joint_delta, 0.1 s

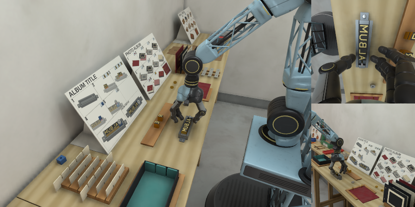R joints -2 0 12 134 0 46 8, 451 99 51, -1 0 -100, 99 10 -1, 41, tips 0 -33 176, 30 51 178, 0 31 178, -30 51 178. Torso joints 300. Base. Camera 208 931 681, 38 -75 -54, -90 -44 0

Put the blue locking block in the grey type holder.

R499477500478506544497499t500500500i500500500m500500500r500500500 B500500500
